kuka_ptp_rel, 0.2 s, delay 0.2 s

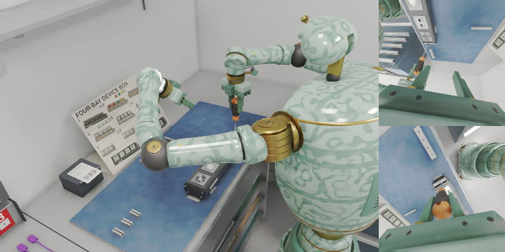R joints 102 1 -80 86 -132 125 124, 447 60 218, 0 -1 -100, -99 -13 0, 33. L joints 87 63 -58 97 147 -97 -16, 512 255 285, 12 -67 -73, 98 17 0, 55. Torso joints 281. Base. Camera -416 779 904, 72 -41 -56, -54 -84 -8

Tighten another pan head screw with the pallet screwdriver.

R: PTP_REL {A1 2.27, A2 0.56, A3 -2.65, A4 0.08, A5 4.67, A6 -3.85, A7 -22.27}
R: GRIP(0.0)
L: PTP_REL {A1 0.03, A2 -0.04, A3 -0.02, A4 0.05, A5 -0.05, A6 0.02, A7 0.08}
